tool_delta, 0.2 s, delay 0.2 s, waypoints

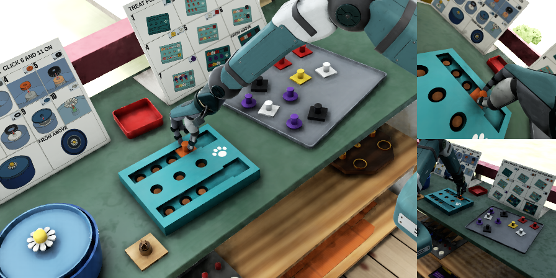R -143 911 960, -8 99 -13, -78 2 63, 7, tips 15 32 125, 15 64 125, 6 44 69. Camera 1785, -6 68 73, 100 9 0

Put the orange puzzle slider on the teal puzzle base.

R571519512500504500493t500504499i500496499m500500500
